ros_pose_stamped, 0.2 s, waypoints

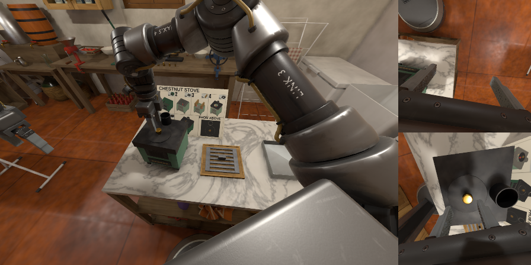R 569 -22 269, -1 0 -100, 87 -49 -1, 50. L 552 342 320, 0 0 -100, 58 81 0, 110. Base. Head -23 46. Camera 125 -31 635, 64 -27 -72, -38 -92 0
right_pose: {position: {x: 0.5692, y: -0.0220, z: 0.2687}, orientation: {x: -0.862, y: -0.507, z: 0.002, w: 0.003}}
right_gripper: {position: 0.0497}
left_pose: {position: {x: 0.5520, y: 0.3418, z: 0.3203}, orientation: {x: -0.306, y: -0.952, z: -0.001, w: 0.001}}
left_gripper: {position: 0.1100}
base: {forward: 0.0000, left: 0.0000, turn_left: 0.000}
head: {pan: -0.393, tilt: 0.801}

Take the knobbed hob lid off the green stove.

right_pose: {position: {x: 0.5753, y: -0.0252, z: 0.2638}, orientation: {x: -0.889, y: -0.458, z: -0.001, w: 0.000}}
left_pose: {position: {x: 0.5515, y: 0.3422, z: 0.3204}, orientation: {x: -0.306, y: -0.952, z: -0.001, w: 0.001}}
base: {forward: 0.0001, left: 0.0000, turn_left: 0.000}
head: {pan: -0.391, tilt: 0.800}
